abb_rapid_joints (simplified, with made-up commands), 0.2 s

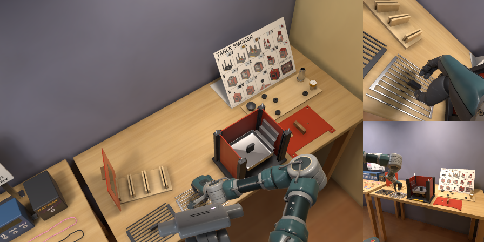R joints 81 29 -121 108 25 -48 85, 480 19 67, 0 0 -100, 88 48 0, 35, tips 15 22 124, 23 72 125, 6 71 125, -10 40 66, -21 39 60. Torso joints 787. Base. Camera -167 -7 1477, 59 6 -81, -2 -100 -9
MoveAbsJ [80.7,29.2,-120.5,108.3,25.1,-48.1,85.0], v10, fine, tool0;
g_MoveTo 34.5;
Set_thumb [15.3,21.9,124.1];
Set_index [23.4,71.5,125.4];
Set_middle [6.4,71.4,125.1];
Set_ring [-9.7,40.2,65.5];
Set_little [-21.4,38.9,59.6];
Set_torso [786.6];
Set_base [0.0,0.0,0.0];

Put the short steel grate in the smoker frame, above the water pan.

MoveAbsJ [80.5,29.2,-120.3,108.3,25.2,-48.4,85.3], v10, fine, tool0;
Set_thumb [15.4,22.0,124.1];
Set_middle [7.1,71.6,125.0];
Set_ring [-9.7,40.2,65.7];
Set_little [-21.1,38.9,60.0];
Set_base [0.1,-0.1,0.0];
